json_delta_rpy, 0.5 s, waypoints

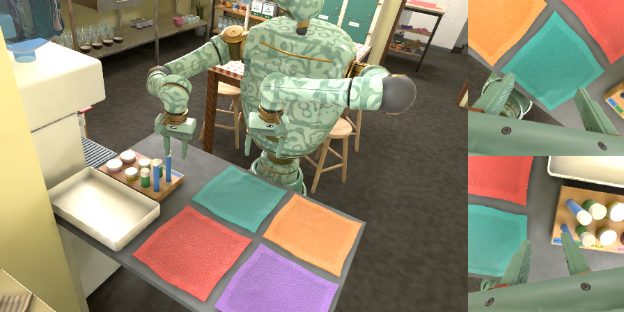R 518 -180 189, -1 0 -100, 36 -93 -1, 41. L 406 60 237, 0 0 -100, 51 -86 0, 84. Base. Camera 1213 346 816, -74 -35 -58, -49 86 11

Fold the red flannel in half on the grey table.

{"right": {"position": {"x": 16.4, "y": 27.5, "z": -15.2}, "rotation": {"roll": -0.1, "pitch": -0.3, "yaw": 18.1}, "grip": 0.39}, "left": {"position": {"x": 39.5, "y": 23.9, "z": -27.6}, "rotation": {"roll": 0.0, "pitch": -0.1, "yaw": 15.5}, "grip": 0.69}, "base": {"forward": 0.0, "left": -0.1, "turn_left": 0.0}}
